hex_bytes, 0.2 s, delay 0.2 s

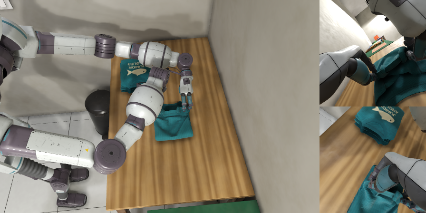R -52 1121 780, 3 86 -50, -7 50 86, 0, tips 21 44 154, 29 63 155, 4 58 152. L 106 1124 792, 4 87 -50, -9 50 86, 0, tips 22 -47 153, 30 -66 155, 4 -58 152. Base. Camera 1181, -2 81 58, 100 3 0

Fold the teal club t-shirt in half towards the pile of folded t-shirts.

7FE81C7F27D980B7F5FF58008008008008008008008008008058207FD7E67F8803FFF800800800800800800800800800800800800
